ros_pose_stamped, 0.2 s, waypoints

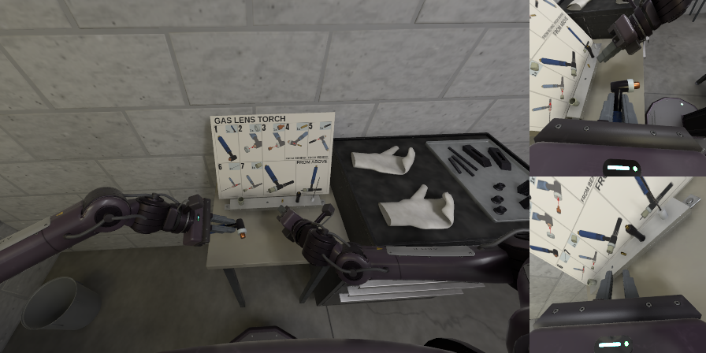R 489 -87 70, 81 26 -53, -23 -69 -68, 18. L 416 76 128, 17 -75 -65, -98 -6 -19, 13. Base. Camera 133 -4 652, 66 -4 -75, -6 -100 0
right_pose: {position: {x: 0.4889, y: -0.0874, z: 0.0700}, orientation: {x: -0.832, y: 0.272, z: -0.392, w: 0.282}}
right_gripper: {position: 0.0176}
left_pose: {position: {x: 0.4159, y: 0.0764, z: 0.1276}, orientation: {x: 0.632, y: -0.650, z: 0.358, w: 0.221}}
left_gripper: {position: 0.0125}
base: {forward: 0.0000, left: 0.0000, turn_left: 0.000}

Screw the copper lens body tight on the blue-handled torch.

right_pose: {position: {x: 0.5000, y: -0.0898, z: 0.0595}, orientation: {x: -0.841, y: 0.130, z: -0.498, w: 0.168}}
left_pose: {position: {x: 0.4226, y: 0.0882, z: 0.1310}, orientation: {x: 0.620, y: -0.655, z: 0.405, w: 0.147}}
left_gripper: {position: 0.0003}
